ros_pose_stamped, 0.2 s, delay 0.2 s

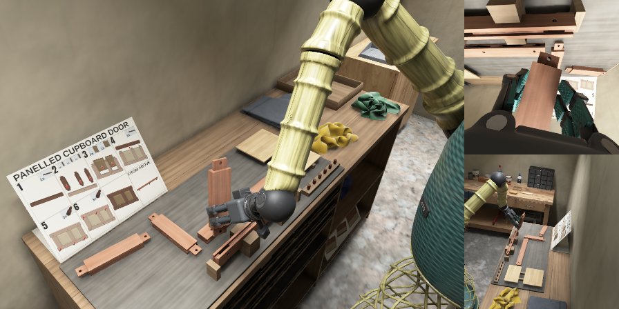R 704 68 203, 61 -39 -69, 67 72 18, 58. Base. Camera 541 715 918, 17 -77 -61, -98 -21 0
pose: {position: {x: 0.7040, y: 0.0683, z: 0.2028}, orientation: {x: 0.372, y: 0.840, z: -0.063, w: 0.389}}
gripper: {position: 0.0576}
base: {forward: 0.0000, left: 0.0000, turn_left: 0.000}

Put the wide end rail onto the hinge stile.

pose: {position: {x: 0.6852, y: 0.0995, z: 0.2064}, orientation: {x: 0.255, y: 0.843, z: -0.112, w: 0.460}}
gripper: {position: 0.0476}
base: {forward: 0.0002, left: 0.0000, turn_left: 0.000}
